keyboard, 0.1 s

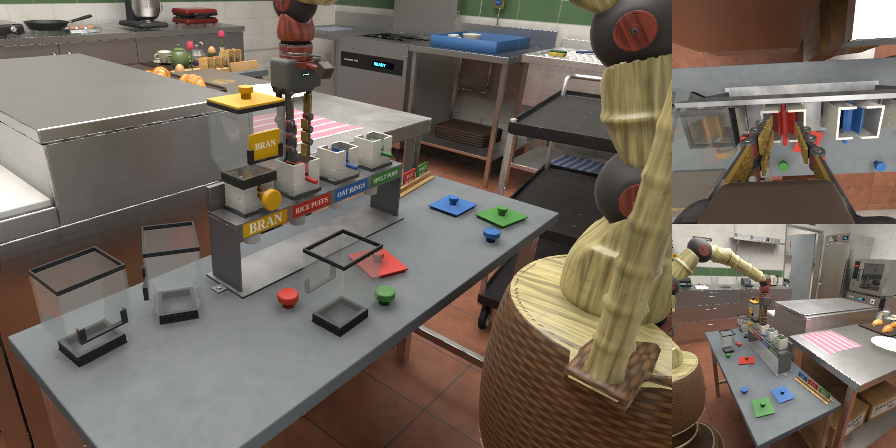R -69 322 1023, 1 100 -1, 68 0 73, 35. Base. Camera 566, 1 43 90, 100 -3 0

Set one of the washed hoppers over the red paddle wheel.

-
